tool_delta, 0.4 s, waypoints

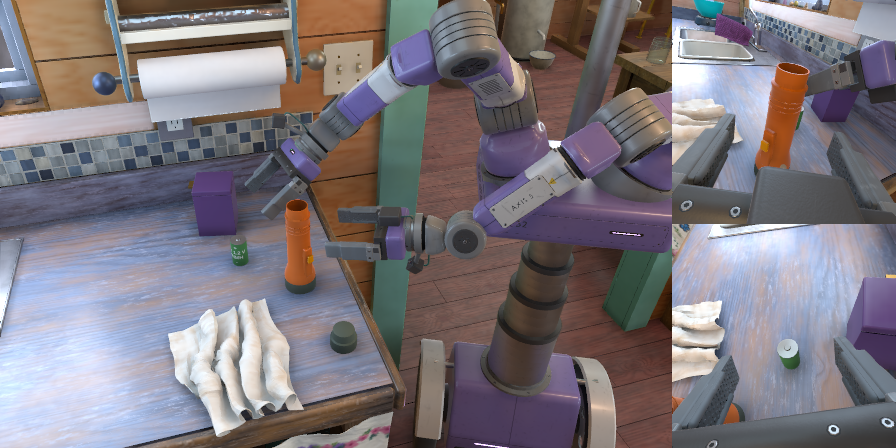R -143 622 929, -71 62 -33, -42 0 91, 94. L 7 621 818, -97 14 21, 21 0 98, 94. Camera 1676, 0 59 80, 100 0 0

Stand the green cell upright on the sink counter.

R503500497500501500500 L500499500500500500500
